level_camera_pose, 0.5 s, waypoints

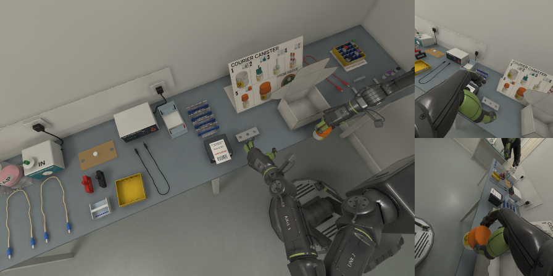R 490 965 427, -2 100 -2, -96 -2 -26, 48, tips 16 15 124, 23 76 125, 6 80 125, -10 43 56, -22 42 51. L 176 847 308, 34 64 69, 90 -1 -43, 74, tips 15 -2 124, 24 -92 126, 7 -91 126, -10 -40 66, -21 -39 60. Base. Camera 1183, -4 93 38, 100 4 0
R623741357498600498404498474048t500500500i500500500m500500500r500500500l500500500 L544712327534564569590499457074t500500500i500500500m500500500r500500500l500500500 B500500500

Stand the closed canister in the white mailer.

R622741357498600498404498474032t502540487i498482496m499479494r500499500l501500500 L544712327534564569590499457075m500499500r500500499 B492493484
